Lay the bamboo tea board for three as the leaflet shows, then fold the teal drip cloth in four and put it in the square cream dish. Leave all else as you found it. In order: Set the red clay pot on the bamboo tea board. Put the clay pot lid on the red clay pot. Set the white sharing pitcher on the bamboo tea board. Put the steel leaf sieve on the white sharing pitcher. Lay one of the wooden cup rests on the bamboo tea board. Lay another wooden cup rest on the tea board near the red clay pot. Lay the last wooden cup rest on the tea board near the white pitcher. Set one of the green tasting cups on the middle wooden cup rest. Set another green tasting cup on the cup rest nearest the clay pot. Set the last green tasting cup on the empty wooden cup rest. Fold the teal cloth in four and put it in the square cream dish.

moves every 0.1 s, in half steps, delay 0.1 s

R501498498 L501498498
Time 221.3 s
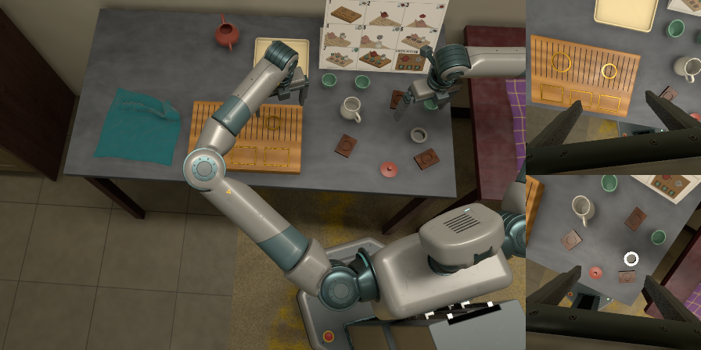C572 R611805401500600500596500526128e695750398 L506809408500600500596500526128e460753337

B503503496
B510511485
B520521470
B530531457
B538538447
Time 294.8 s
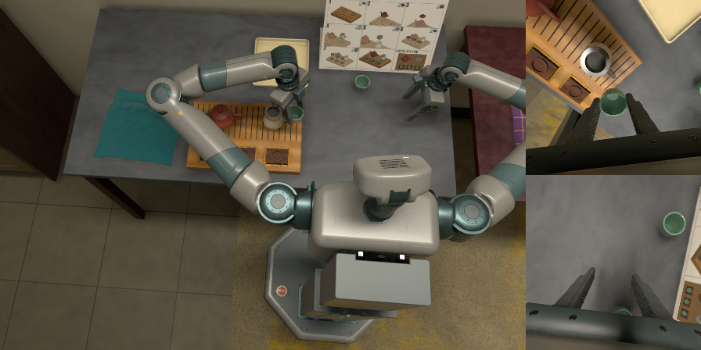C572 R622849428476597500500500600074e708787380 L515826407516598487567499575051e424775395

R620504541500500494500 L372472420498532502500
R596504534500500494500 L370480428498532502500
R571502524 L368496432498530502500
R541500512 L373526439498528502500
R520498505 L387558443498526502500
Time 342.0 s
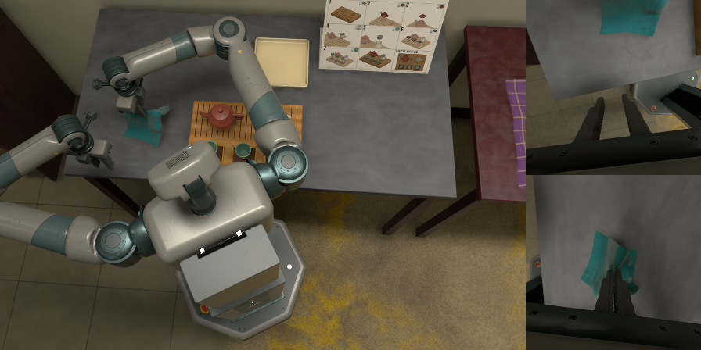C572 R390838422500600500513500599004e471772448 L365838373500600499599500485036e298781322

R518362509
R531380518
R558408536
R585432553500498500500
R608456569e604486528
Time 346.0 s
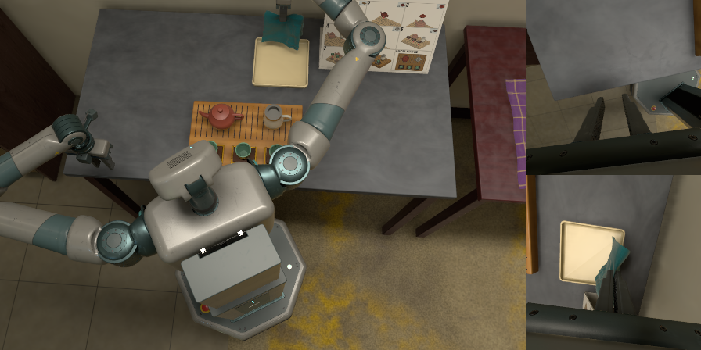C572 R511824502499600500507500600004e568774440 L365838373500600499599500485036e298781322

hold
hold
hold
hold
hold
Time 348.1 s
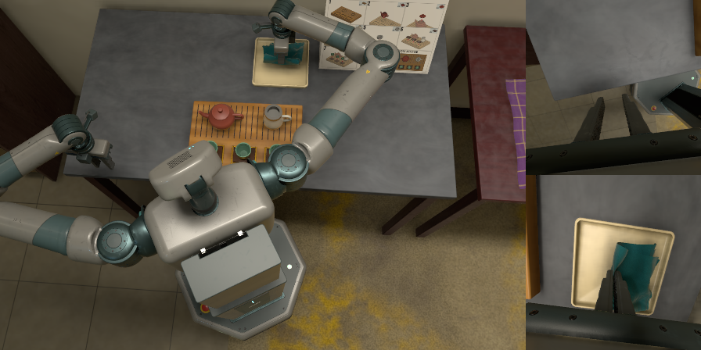C572 R510857478500600501507499600004e581786431 L365838373500600499599500485036e298782322

R500522471
hold
R499502494
hold
hold
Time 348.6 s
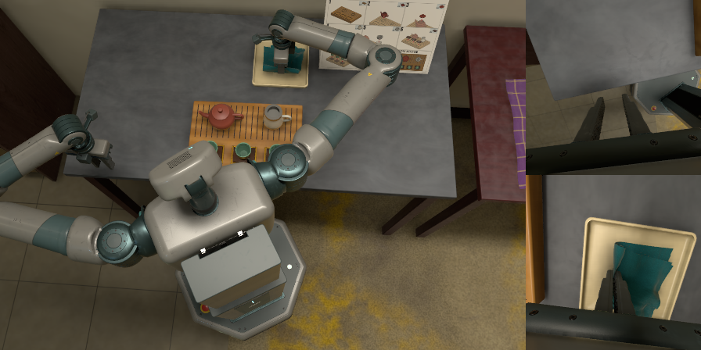C572 R510861473500600500507500600004e583787430 L365838373500600499599500485036e298782322

R499498497500500500522
hold
hold
hold
R501492496
R499482490
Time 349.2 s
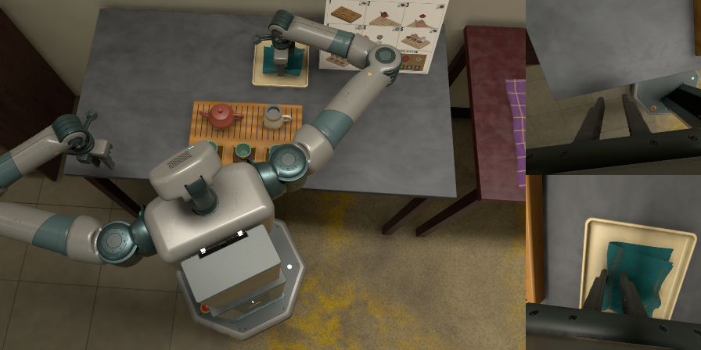C572 R509861473500600500507500600026e583787430 L365838373500600499599500485036e298782322

R499466487500500500534
R499446487
R499422487
R498396489
R497386483e496462502
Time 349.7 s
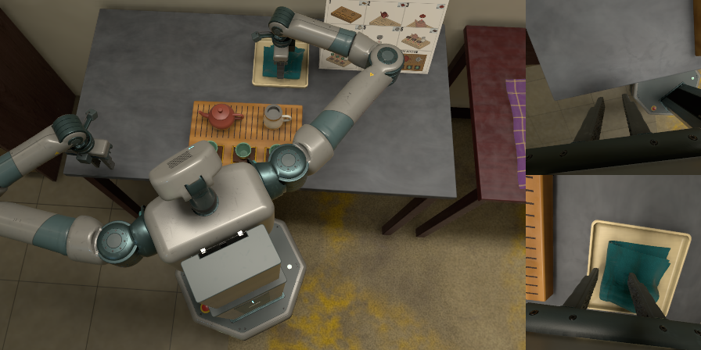C572 R509854471500600500507500600060e583785429 L365838373500600499599500485036e298782322

R492388473
R490406465
R488430463
R492456473
R495476482
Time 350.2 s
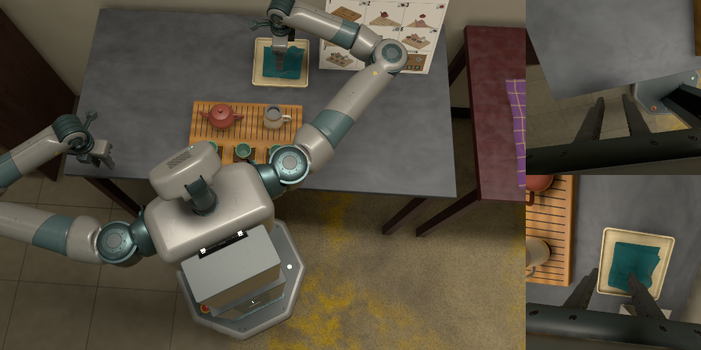C572 R508834467500600500507500600060e583779429 L365838373500600499599500485036e298781322

hold
hold
hold
hold
hold
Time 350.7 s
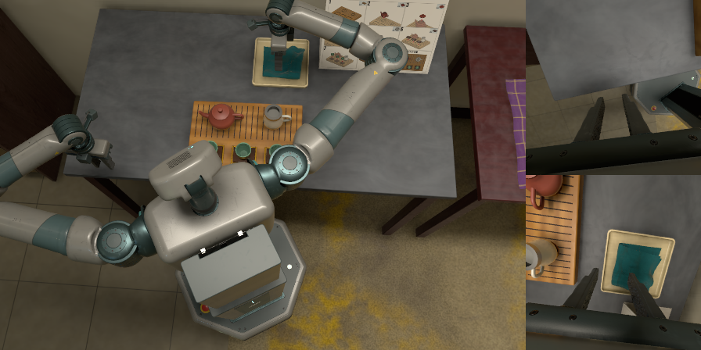C572 R507831465500600500507500600060e583778429 L365838373500600499599500485036e298781322

hold
hold
hold
hold
hold
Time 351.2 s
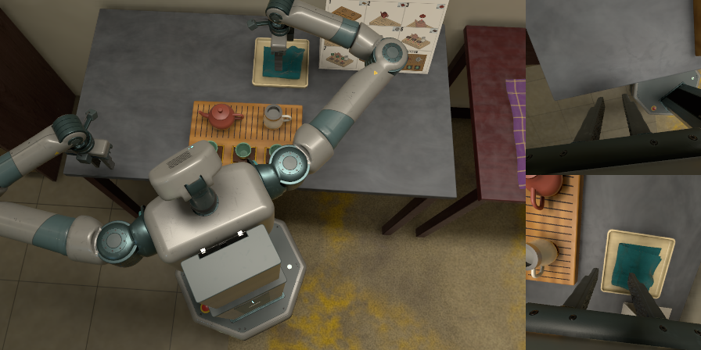C572 R507831465500600500507500600060e583778429 L365838373500600499599500485036e298781322

done
